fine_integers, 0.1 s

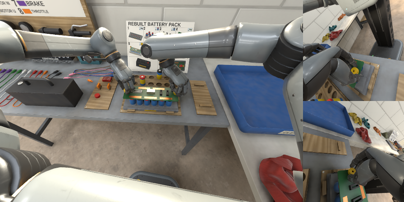R 509 -47 107, -1 0 -100, -54 -84 0, 20, tips 16 29 124, 25 67 125, 6 66 125, -13 40 66. L 482 196 106, -1 -1 -100, 55 84 -1, 20, tips 17 -27 124, 25 -64 125, 6 -64 125, -13 -41 66. Base. Head 9 52. Camera 124 12 496, 61 10 -78, 16 -99 0
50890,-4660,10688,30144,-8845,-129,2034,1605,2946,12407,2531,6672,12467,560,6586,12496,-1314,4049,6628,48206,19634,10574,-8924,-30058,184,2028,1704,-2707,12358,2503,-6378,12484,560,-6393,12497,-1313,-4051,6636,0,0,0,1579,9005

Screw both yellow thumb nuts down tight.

50909,-4821,10578,27985,-14304,-135,295,1808,4334,11960,2479,5953,12269,560,5754,12204,-1314,4049,6378,48296,19592,10558,-14418,-27863,141,1029,1755,-3646,12156,2504,-5989,12330,560,-6053,12290,-1331,-4043,6567,2,1,0,1572,9004
